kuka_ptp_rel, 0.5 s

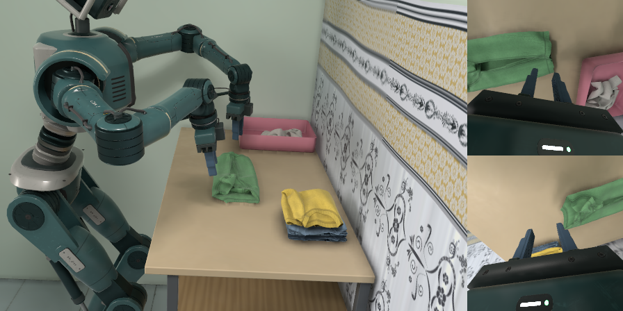R joints 82 64 -78 130 -97 83 -112, 388 -206 150, 21 15 -97, 4 99 16, 46. L joints 100 36 -108 98 91 -82 38, 481 179 105, 4 12 -99, 38 92 12, 30. Torso joints 342. Base. Camera 340 -1390 646, 8 93 -37, 100 -6 6

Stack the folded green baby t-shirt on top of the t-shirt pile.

R: PTP_REL {A1 0.20, A2 -14.45, A3 -2.16, A4 -0.67, A5 -7.62, A6 3.39, A7 12.64}
L: PTP_REL {A1 -0.72, A2 1.44, A3 0.65, A4 -1.40, A5 0.44, A6 1.80, A7 -22.01}
